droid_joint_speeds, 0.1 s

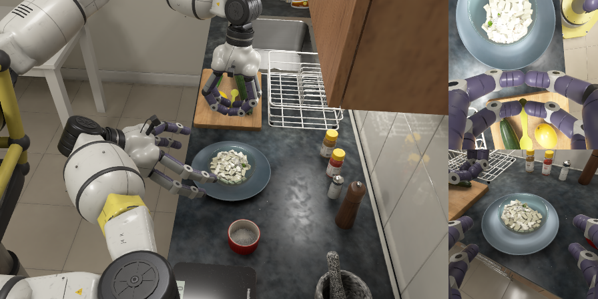R joints 94 2 -94 121 -144 94 9, 592 195 128, 77 30 -56, 36 -93 0, 182, tips 29 -104 235, 29 104 235, -29 104 235, -29 -103 235. L joints 115 50 -112 89 -62 86 -160, 715 412 132, -10 -20 -98, -96 26 4, 0, tips 29 13 210, 29 -9 210, -29 -14 211, -29 15 211. Torso joints 618. Camera 635 -623 987, 4 71 -71, 100 -4 2

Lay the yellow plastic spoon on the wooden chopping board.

[0.00, 0.00, 0.00, -0.01, 0.00, -0.01, -0.01, 0.10, 0.000, 0.000, 0.000, 0.000, 0.000, 0.000, 0.000, 0.000, 0.000, 0.000, 0.000, 0.000, 0.13, 0.16, -0.23, 0.39, -0.53, -0.10, -0.06, 1.00, 0.000, 0.000, 0.000, 0.000, 0.000, 0.000, 0.000, 0.000, 0.000, 0.000, 0.000, 0.000, -0.002]
